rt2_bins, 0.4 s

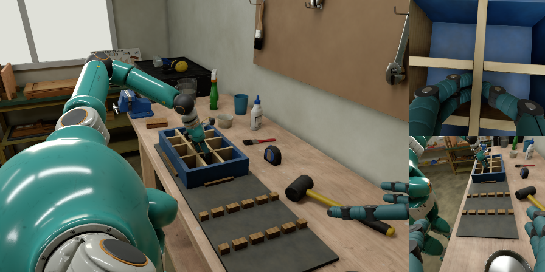R 460 -242 306, -17 87 -46, 99 13 -11, 126, tips 0 -75 146, 12 74 147, -12 74 147. L 436 419 72, 35 7 -93, 2 -100 -6, 5, tips 0 12 144, 12 -10 146, -12 -10 146. Base. Camera 45 -535 637, 34 84 -43, 92 -38 -1

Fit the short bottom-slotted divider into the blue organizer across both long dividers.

0 128 128 128 128 128 128 0 128 128 128 128 128 128 128 128 128 129 128 130 128 128 128 255 128 138 136 128 120 133 128 120 133 128 128 128
